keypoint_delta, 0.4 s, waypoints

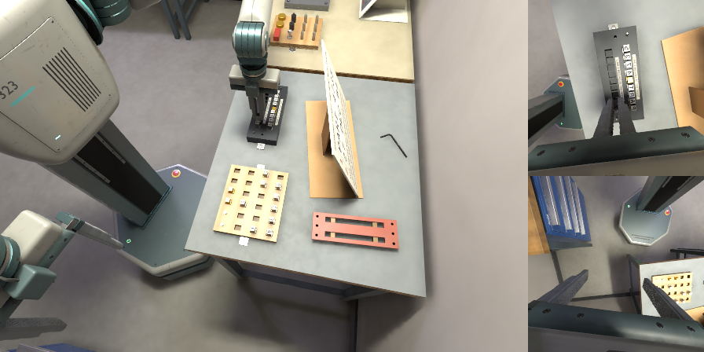R -320 466 48, 0 100 0, 44 0 90, 128. L -53 676 559, 0 100 0, 98 0 -20, 11. Base. Camera 1540, -5 89 45, 100 5 0

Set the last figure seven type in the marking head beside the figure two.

R500500500500500500500500500 L499509500496501501505501499 B500500500
